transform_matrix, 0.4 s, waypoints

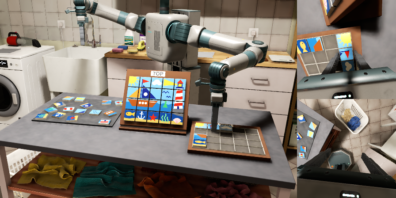R 508 -278 301, 0 0 -100, -35 -94 0, 128. L 249 723 37, 0 0 -100, -67 -74 0, 60. Base. Camera 1128 1608 610, -48 -81 -35, -86 51 0
right matrix: 0.935 -0.354 -0.004 0.508 -0.354 -0.935 0.001 -0.278 -0.004 0.000 -1.000 0.301; gripper: 0.128
left matrix: 0.740 -0.673 0.001 0.249 -0.673 -0.740 -0.002 0.723 0.002 0.001 -1.000 0.037; gripper: 0.060
base: 0.000 0.000 0.000

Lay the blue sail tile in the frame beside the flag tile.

right matrix: 0.935 -0.354 -0.004 0.508 -0.354 -0.935 0.003 -0.278 -0.004 -0.001 -1.000 0.301
left matrix: 0.770 -0.638 0.001 0.284 -0.638 -0.770 -0.003 0.738 0.002 0.002 -1.000 0.064
